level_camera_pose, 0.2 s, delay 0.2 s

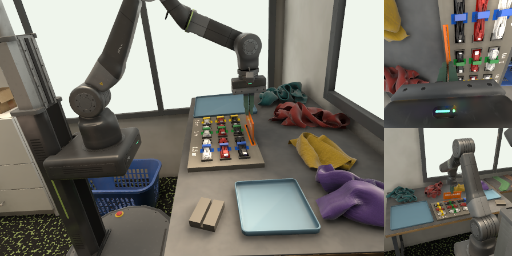R 166 331 818, 0 100 0, -100 0 5, 4. Base. Camera 433, -5 41 91, 99 11 0
R541583454500600500400500505004 B500500500

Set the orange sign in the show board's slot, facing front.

R542584454500600496400500505000
